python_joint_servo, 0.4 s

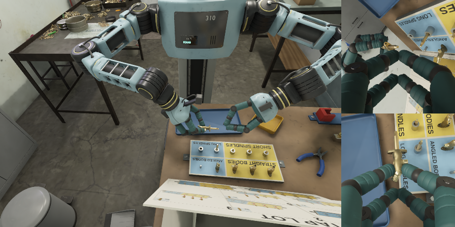R joints 78 38 -79 102 -82 64 -116, 469 -1 83, 1 57 -82, 100 -7 -3, 6, tips 19 -10 130, 19 11 130, -19 5 130, -19 -6 130. L joints 66 66 -70 114 -63 45 83, 477 97 122, 20 -81 -55, 68 52 -52, 0, tips 19 7 131, 19 -6 131, -19 -6 131, -19 6 131. Torso joints 635. Base. Camera 845 -20 567, -67 -11 -74, -10 99 -6
right.servo_j([1.364, 0.666, -1.381, 1.779, -1.434, 1.118, -2.024])
right.gripper.move(0.006)
right.move_thumb(0.019, -0.010, 0.130)
right.move_index(0.019, 0.011, 0.130)
right.move_middle(-0.019, 0.005, 0.130)
right.move_ring(-0.019, -0.006, 0.130)
left.servo_j([1.151, 1.150, -1.215, 1.987, -1.108, 0.789, 1.453])
left.gripper.move(0.000)
left.move_thumb(0.019, 0.007, 0.131)
left.move_index(0.019, -0.006, 0.131)
left.move_middle(-0.019, -0.006, 0.131)
left.move_ring(-0.019, 0.006, 0.131)
torso.move(0.635)
base.move(0.000, 0.000, 0.000)

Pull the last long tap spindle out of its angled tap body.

right.servo_j([1.334, 0.734, -1.391, 1.747, -1.467, 1.089, -2.058])
right.gripper.move(0.000)
right.move_thumb(0.019, -0.001, 0.126)
right.move_index(0.019, -0.003, 0.124)
right.move_middle(-0.019, -0.010, 0.122)
right.move_ring(-0.019, 0.009, 0.123)
left.servo_j([1.485, 0.778, -1.443, 1.949, -1.764, 1.120, 1.498])
left.move_thumb(0.019, 0.003, 0.130)
left.move_index(0.019, 0.000, 0.129)
left.move_middle(-0.019, -0.001, 0.129)
left.move_ring(-0.019, 0.001, 0.129)
